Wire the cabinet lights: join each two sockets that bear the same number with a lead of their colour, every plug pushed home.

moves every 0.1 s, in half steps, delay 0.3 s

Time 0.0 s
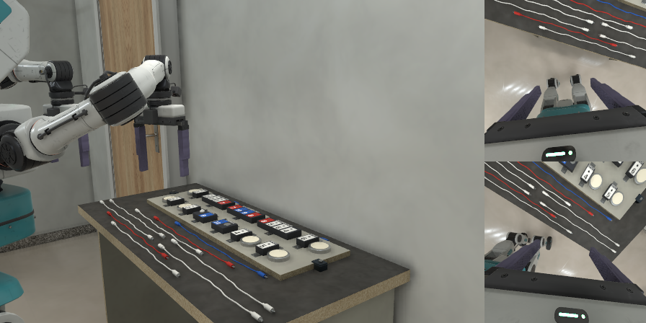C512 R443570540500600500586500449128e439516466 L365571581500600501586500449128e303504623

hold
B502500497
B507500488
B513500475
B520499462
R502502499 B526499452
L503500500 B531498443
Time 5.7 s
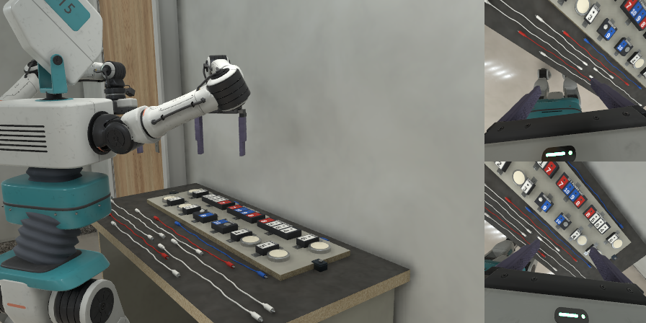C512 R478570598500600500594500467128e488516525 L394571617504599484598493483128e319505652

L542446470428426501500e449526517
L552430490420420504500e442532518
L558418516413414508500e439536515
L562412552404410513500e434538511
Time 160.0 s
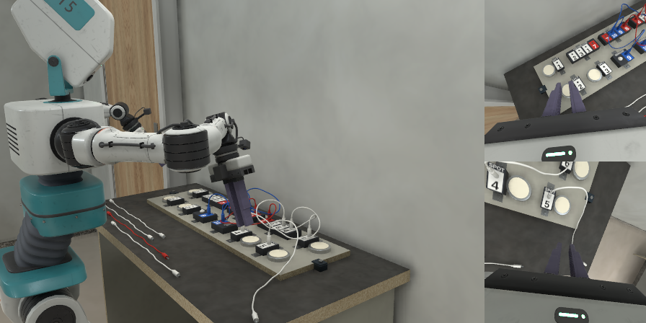C512 R496605534524595481566470431019e469541472 L414597696556582511520500402019e301541682

R507510437474478519500
R507508437476480518500
R506510435473480518500
R507510437473478518500
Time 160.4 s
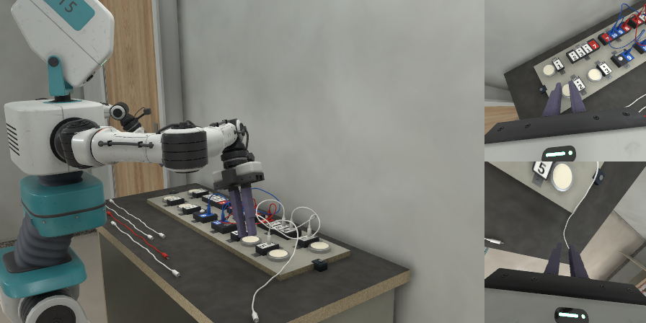C512 R497607518514592463582468452019e468541471 L414597696556582511520500402019e301541682

R507512437473478518500
R507514437473478518500
R507518437473478518500
R507520440474478516500
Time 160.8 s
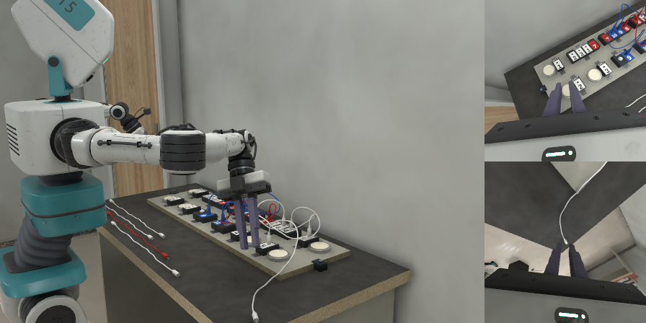C512 R499609504508585447592473471019e467542470 L414597696556582511520500402019e301541682

R506524442476478518500
R505532444474480519500
R504540449473480518500
R505550462474478516500
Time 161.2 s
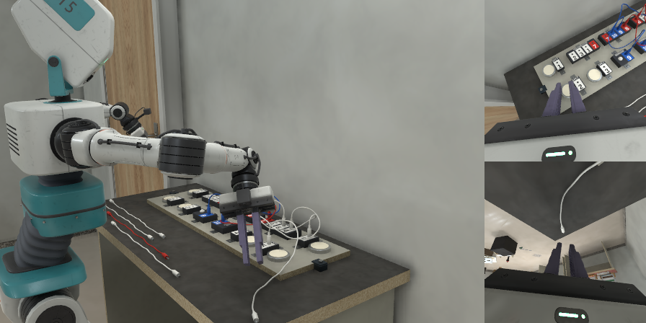C512 R500613490508574433598482492019e467544469 L414597696556582511520500402019e301541682

R502556475477478516500e520516533
R500546487485488510500
R500530497
R500514500
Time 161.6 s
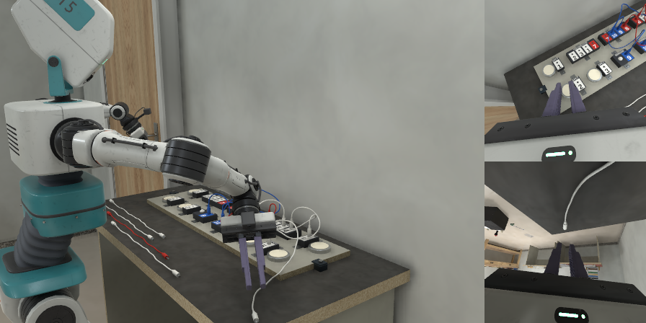C512 R501623480510560421599497510019e468548471 L414597696556582511520500402019e301541682

R500504500
hold
hold
hold
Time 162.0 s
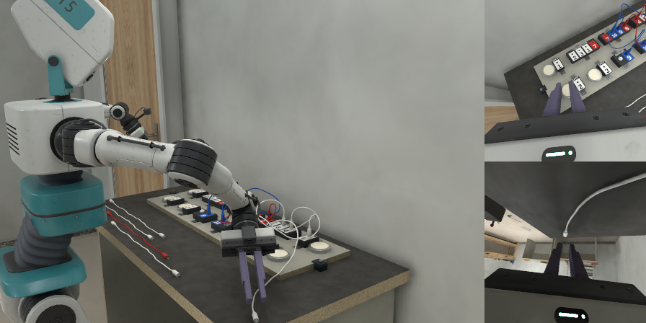C512 R502629479511557418599500513019e471550475 L414597696556582511520500402019e301541682

R497522500501498502500
R494542500
R496542498
R499530498
R500516500
hold
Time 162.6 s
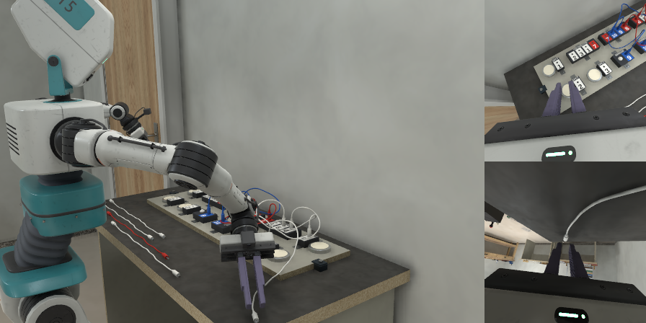C512 R501633479511557419599500514019e471552476 L414597696556582511520500402019e301541682

R500502500
R500502500500500500481
R500500500
hold
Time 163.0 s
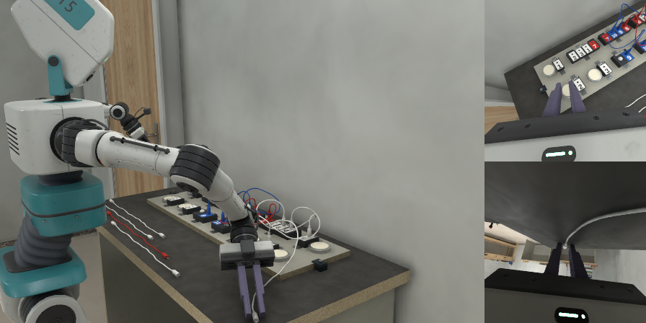C512 R501637479511557419599500514019e472553478 L414597696556582511520500402019e301541682

hold
hold
hold
hold
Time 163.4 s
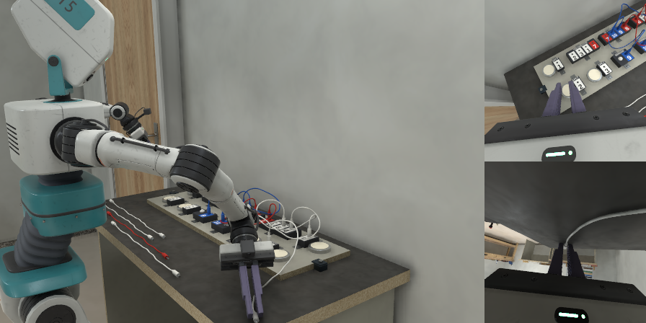C512 R501637479511557419599500514011e472553478 L414597696556582511520500402019e301541682

hold
R500466503504502499500
R501432507510504497500
R502416522518510493500
R507416539522516489500
R510428559527518488500
R512442576528518487500
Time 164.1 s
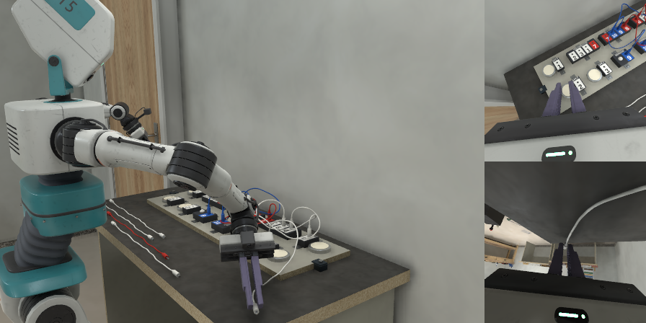C512 R501632480511559420599499513011e470550474 L414597696556582511520500402019e301541682

R514458588528516487500e514478522
R516470594528516487500e519480531
R516482596530518486500e517486530
R514488598530518486500e517490533
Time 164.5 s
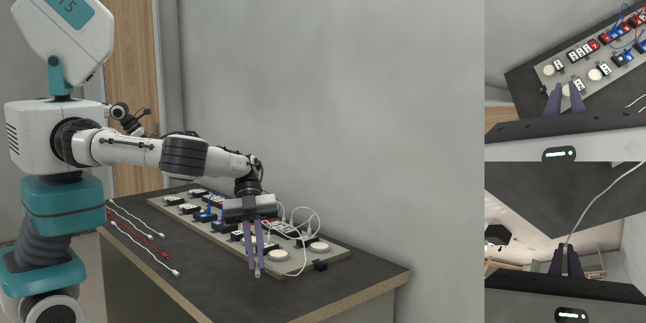C512 R503614492508574434599488499011e468545471 L414597696556582511520500402019e301541682

R516490596530516486500
R517492598531516487500
R516492599531516487500
R514492598531516487500
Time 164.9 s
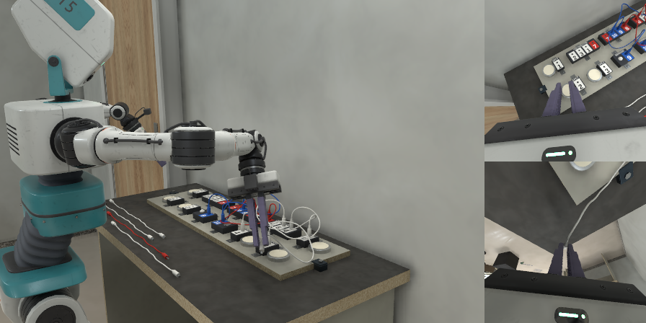C512 R505610511509585448597481485011e472542478 L414598696556582511520500402019e301541682

R516492596530516486500
R514492598530516486500
R514492598531516487500
R516492596531516487500e509496529
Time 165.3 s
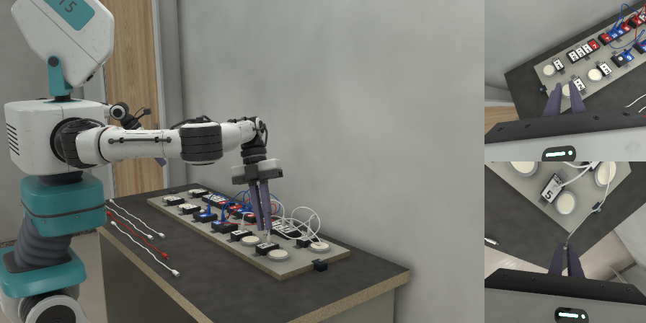C512 R509607535513594469591476466011e475541485 L414597696556582511520500402019e301541682

R516492596530516486500e509494532
R514490598530516486500
R516490599531516487500
R514492598531516487500
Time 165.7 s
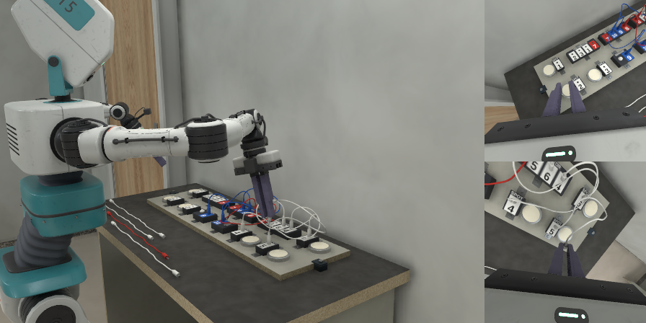C512 R512606554519597486584477451011e477541492 L414597696556582511520500402019e301541682

R514496598530516486500
R514500598530516486500
R514508598530516486500
R516520594531516484500
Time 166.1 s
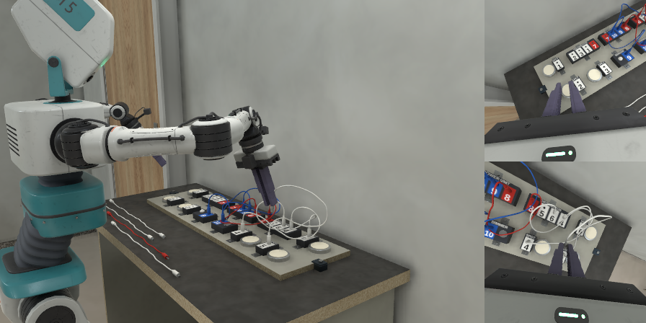C512 R515604578529595507574482435011e479541500 L414597696556582511520500402019e301542682

R513544581532516486500e502530530
R509564563528514487500
R504570536518508490500
R502568512
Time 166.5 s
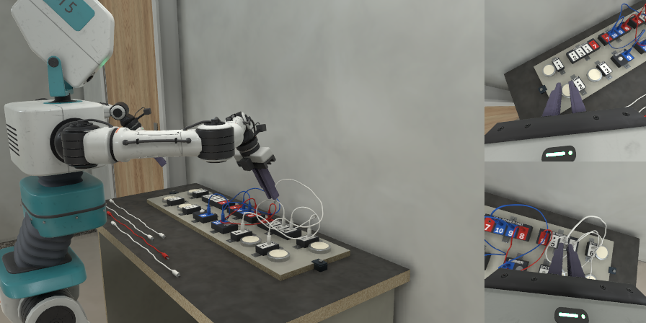C512 R518606599541588523563491423011e480546509 L414597696556582511520500402019e301542682

R502546499
R500524497
hold
hold
